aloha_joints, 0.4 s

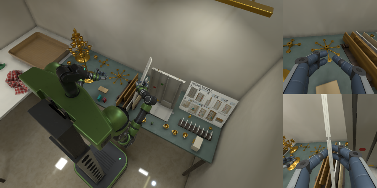R joints -1 6 125 72 -83 71, 577 -38 1125, 75 52 -42, 45 -86 -25, 3, tips 0 -10 145, 12 10 146, -12 10 146. L joints 40 -5 116 70 -100 41, 519 337 973, 85 -14 -52, -14 -99 2, 13, tips 0 15 146, 12 -14 146, -12 -14 146. Torso joints 633. Base. Camera -175 -521 2276, 47 30 -83, 61 -79 6
[0.697, -0.090, 2.031, 1.223, -1.753, 0.714, 0.10, 0.000, 0.015, 0.146, 0.012, -0.014, 0.146, -0.012, -0.014, 0.146, -0.018, 0.102, 2.182, 1.248, -1.446, 1.245, 0.02, 0.000, -0.010, 0.145, 0.012, 0.010, 0.146, -0.012, 0.010, 0.146, 0.633, 0.000, 0.000, 0.000]

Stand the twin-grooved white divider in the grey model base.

[0.696, -0.090, 2.030, 1.222, -1.752, 0.715, 0.10, 0.000, 0.015, 0.146, 0.012, -0.015, 0.146, -0.012, -0.015, 0.146, 0.102, -0.139, 2.243, 1.349, -1.238, 0.735, 0.00, 0.000, 0.011, 0.134, 0.012, -0.007, 0.138, -0.012, -0.006, 0.139, 0.633, 0.000, 0.000, 0.000]
